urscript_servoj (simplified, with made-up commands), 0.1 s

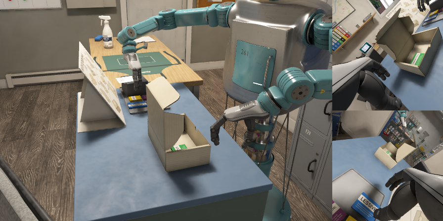R joints 79 64 -82 83 116 -62 -63, 497 -329 965, 0 0 -100, 31 95 0, 62, tips 15 8 124, 21 85 125, 4 85 125. L joints 71 67 -70 100 90 -45 -13, 530 287 1003, 10 -9 -99, -75 65 -14, 61, tips 15 -9 124, 21 -85 125, 4 -85 125. Torso joints 341. Base. Camera 1042 739 1430, -49 -75 -45, -83 55 0
right: servoj([1.3824, 1.1126, -1.4288, 1.4550, 2.0296, -1.0826, -1.0957])
right: rq_move(90)
right: set_thumb([0.015, 0.008, 0.124])
right: set_index([0.021, 0.085, 0.125])
right: set_middle([0.004, 0.085, 0.125])
left: servoj([1.2441, 1.1660, -1.2176, 1.7486, 1.5668, -0.7901, -0.2289])
left: rq_move(92)
left: set_thumb([0.015, -0.009, 0.124])
left: set_index([0.021, -0.085, 0.125])
left: set_middle([0.004, -0.085, 0.125])
set_torso([0.341])
set_base([0.000, 0.000, 0.0000])

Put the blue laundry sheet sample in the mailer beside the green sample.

right: servoj([1.3564, 1.0927, -1.4787, 1.4199, 2.0522, -1.0239, -1.1509])
right: rq_move(102)
right: set_thumb([0.015, 0.012, 0.124])
right: set_index([0.021, 0.082, 0.125])
right: set_middle([0.004, 0.084, 0.125])
left: servoj([1.2462, 1.1648, -1.2170, 1.7482, 1.5665, -0.7925, -0.2277])
left: rq_move(91)
left: set_thumb([0.015, -0.008, 0.124])
